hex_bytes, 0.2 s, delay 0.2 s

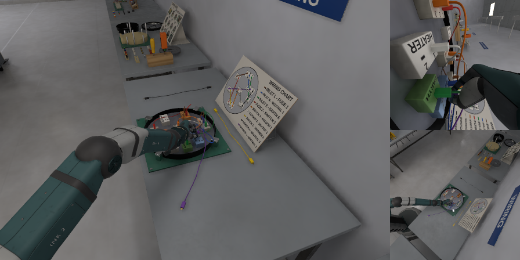R 7 701 802, 64 70 33, -22 -25 94, 0, tips 10 37 123, 16 58 127, 7 44 63. Base. Camera 766, 0 65 76, 100 0 0

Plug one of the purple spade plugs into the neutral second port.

7AF82C7A18238117E7FF8800800800800800800800800800800800800
